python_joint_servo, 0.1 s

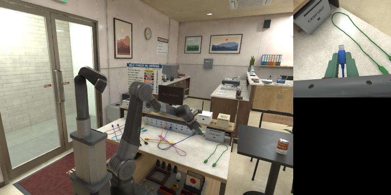R joints 20 23 91 -31 33 47, 556 -310 141, 44 -46 -77, -72 -69 0, 14. Torso joints 331. Base. Camera -555 -516 656, 83 50 -24, 51 -86 2
arm.servo_j([0.355, 0.401, 1.596, -0.542, 0.568, 0.824])
arm.gripper.move(0.014)
torso.move(0.331)
base.move(0.000, 0.000, 0.000)

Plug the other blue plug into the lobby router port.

arm.servo_j([0.368, 0.404, 1.530, -0.329, 0.556, 0.493])
arm.gripper.move(0.000)
